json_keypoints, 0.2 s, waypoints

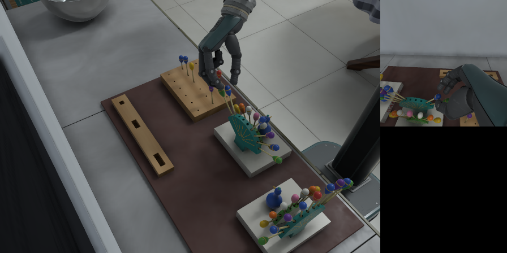R 554 -120 1051, 9 62 -78, 98 -19 -3, 18, tips 15 31 124, 24 64 126, 6 64 125, -10 41 60, -22 39 55. Base. Camera 905 301 1585, -32 -52 -79, -85 53 0
{"arm": {"points": [542.5, -194.5, 1144.6, 535.1, -116.7, 1051.5, 572.7, -123.9, 1050.3], "thumb": [14.8, 30.7, 124.0], "index": [24.3, 64.2, 125.5], "middle": [5.9, 63.9, 124.7], "ring": [-9.6, 41.1, 60.2], "little": [-21.6, 39.4, 55.4]}, "base": [0.0, 0.0, 0.000]}

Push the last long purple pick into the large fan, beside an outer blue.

{"arm": {"points": [541.6, -206.4, 1151.4, 532.8, -130.6, 1056.8, 570.4, -137.4, 1055.6], "thumb": [14.9, 30.7, 124.0], "index": [23.3, 63.2, 125.5], "middle": [5.9, 63.7, 124.7], "ring": [-9.7, 40.7, 64.9], "little": [-20.9, 38.9, 58.4]}}
